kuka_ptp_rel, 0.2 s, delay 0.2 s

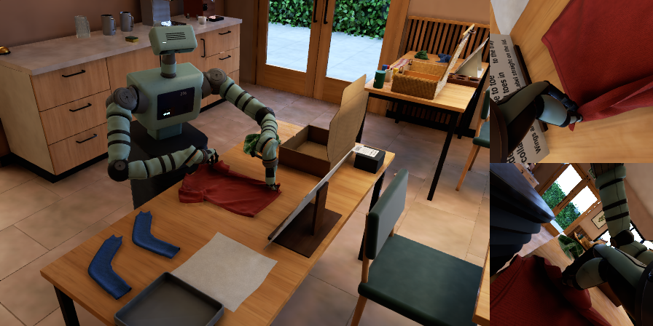R joints 53 36 -65 115 102 -45 -32, 303 76 55, -13 43 -89, -27 85 45, 0, tips 12 31 105, 17 39 104, 4 42 105. L joints 69 36 -51 74 84 -106 26, 595 189 41, -19 56 -81, -62 57 54, 0, tips 13 -31 105, 18 -43 106, 4 -43 105. Torso joints 182. Base. Camera 1613 -800 968, -67 55 -50, 62 78 2

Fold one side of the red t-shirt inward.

R: PTP_REL {A1 -3.08, A2 0.49, A3 1.80, A4 -1.71, A5 4.68, A6 -1.28, A7 -6.52}
L: PTP_REL {A1 1.49, A2 -2.88, A3 -1.47, A4 -4.18, A5 -0.68, A6 -1.18, A7 -0.43}
